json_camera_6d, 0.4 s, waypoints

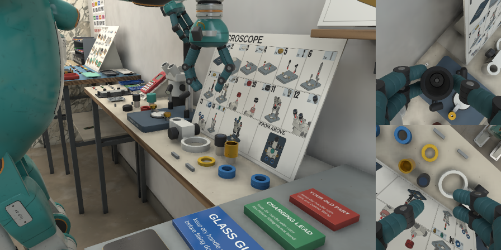R 47 -95 711, 0 95 31, -93 -11 34, 34, tips 0 -26 145, 12 25 147, -12 25 147. L 2 -278 982, 43 90 12, -40 30 -87, 27, tips 0 22 144, 12 -21 146, -12 -23 146. Base. Camera 305, 0 -95 -31
{"right": {"position": [0.047, -0.095, 0.711], "rotation": [-0.355, 0.285, -0.890, -0.935, -0.109, 0.338], "gripper": 0.034, "thumb": [0.000, -0.026, 0.145], "index": [0.012, 0.025, 0.147], "middle": [-0.012, 0.025, 0.147]}, "left": {"position": [0.002, -0.278, 0.982], "rotation": [0.812, -0.321, -0.488, -0.400, 0.303, -0.865], "gripper": 0.027, "thumb": [0.000, 0.022, 0.144], "index": [0.012, -0.021, 0.146], "middle": [-0.012, -0.023, 0.146]}, "base": [0.000, 0.000, 0.000]}

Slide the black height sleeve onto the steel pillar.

{"right": {"position": [0.047, -0.095, 0.711], "rotation": [-0.355, 0.285, -0.890, -0.935, -0.108, 0.338], "gripper": 0.034, "thumb": [0.000, -0.026, 0.145], "index": [0.012, 0.025, 0.147], "middle": [-0.012, 0.025, 0.147]}, "left": {"position": [0.001, -0.201, 1.005], "rotation": [0.811, -0.322, -0.488, -0.400, 0.303, -0.865], "gripper": 0.012, "thumb": [0.000, -0.007, 0.131], "index": [0.012, 0.001, 0.137], "middle": [-0.012, 0.001, 0.137]}, "base": [0.000, 0.000, 0.000]}
